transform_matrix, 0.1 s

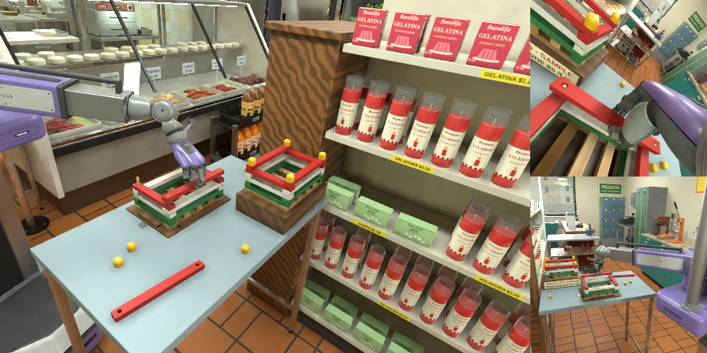R 728 237 124, 0 1 -100, 96 -28 0, 19, tips 14 29 122, 23 62 123, 6 63 123, -8 28 65, -17 31 57. Base. Camera 1211 -476 656, -29 81 -50, 92 39 9
matrix: 0.276 0.961 -0.001 0.728 0.961 -0.276 0.010 0.237 0.010 -0.004 -1.000 0.124; gripper: 0.019; thumb: 0.014 0.029 0.122; index: 0.023 0.062 0.123; middle: 0.006 0.063 0.123; ring: -0.008 0.028 0.065; little: -0.017 0.031 0.057
base: 0.000 0.000 0.000

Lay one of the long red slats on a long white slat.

matrix: 0.276 0.961 -0.002 0.728 0.961 -0.276 0.010 0.237 0.009 -0.005 -1.000 0.113; gripper: 0.005; thumb: 0.017 0.047 0.117; index: 0.022 0.053 0.121; middle: 0.006 0.056 0.120; ring: -0.008 0.028 0.064; little: -0.016 0.031 0.058
